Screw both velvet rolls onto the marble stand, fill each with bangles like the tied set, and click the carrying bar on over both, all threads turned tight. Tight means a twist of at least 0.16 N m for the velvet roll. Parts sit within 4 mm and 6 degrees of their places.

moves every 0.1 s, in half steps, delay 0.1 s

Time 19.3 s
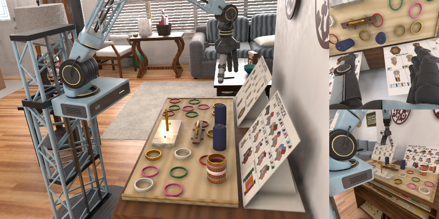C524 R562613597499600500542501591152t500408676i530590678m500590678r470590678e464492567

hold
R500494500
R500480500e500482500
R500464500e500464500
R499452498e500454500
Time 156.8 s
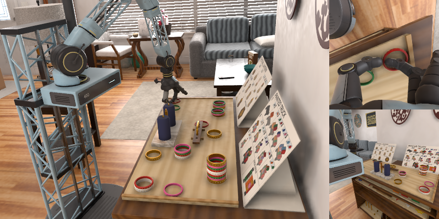C524 R496680679507599510557488582005t500484657i530624657m500512660r470621660e462503645

Rm500495500
Rt500504500
Rt500499500m500499500
Rt500502499i500498502m500496497r500502498
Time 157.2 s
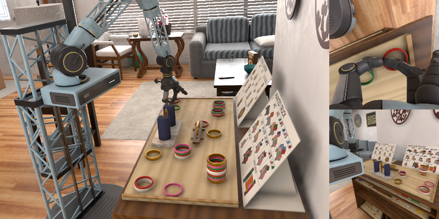C524 R496680679507599510557488582000t500485658i530624657m500508660r470621660e462503645

R501498502i500495504r500501499
R503490501t500503499i500495505m500495497r500500499
R510480497500502500500m500496499r500500499
R518472492500504500500t500503499i500495504r500501499
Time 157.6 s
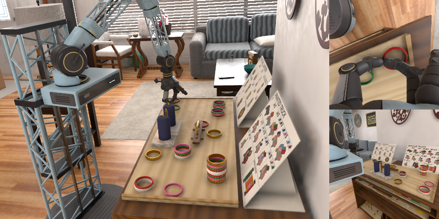C524 R496679680507599510557488582000t500486657i530620661m500507659r470618663e461501644

R542474477500510500500m500495498r500501499
R568478465500514500500t500504498i500495504m500494496r500499500
R590478452500520500500t500505498i500492505m500493496r500498501e520498467
R603476447500526500500i500492505m500492495r500498502e522502466
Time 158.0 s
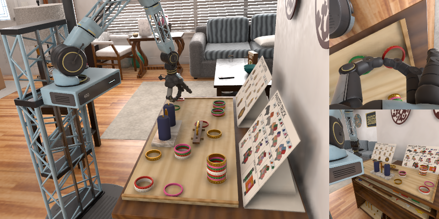C524 R507674674507599510563488577000t500486658i530615665m500507660r470612667e463499638

R605476446500528500500i500492505r500499500
R608476443500530500500t500506497i500492505m500491495r500500499
R608476443500530500500t500507496i500492505m500490494r500498501
R605478446499530498500i500492504m500489494r500493504
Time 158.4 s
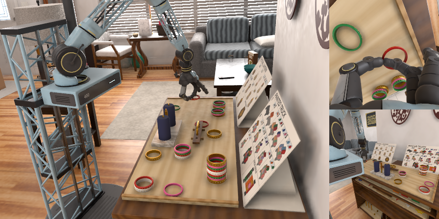C524 R530669662509599508578488561000t500486658i530605671m500506660r470609669e469501630

R600480449499526498500m500488493r500492505
R589480455501522497500t500508495m500487493r500494503
R574488461501516497500t500509495i500499501m500487492r500497502
R556498472500512500500t500510494m500486491r500498501
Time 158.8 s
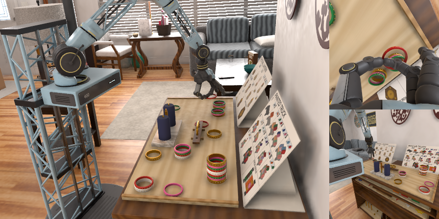C524 R550665651511599506588488546000t500486658i530598675m500506660r470601673e474505626

R534506483m500485491r500498501
R517510493t500511493i500500499m500484490r500499500
R502508496501500497500
Rt500512493i500500499m500483489r500499500
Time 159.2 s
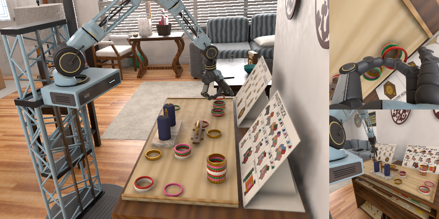C524 R557666648510599505590488543000t500486658i530598675m500506660r470599674e477508625

Rt500513492i500499500m500482488r500497501
hold
R500502500i500498501r500497501
R502510496
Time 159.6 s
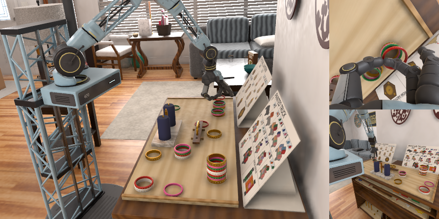C524 R557666648511599505590487543000t500487659i530597675m500506660r470597675e477508625

R502520492
R502522492
R501518497i500499501r500499501
R500512500
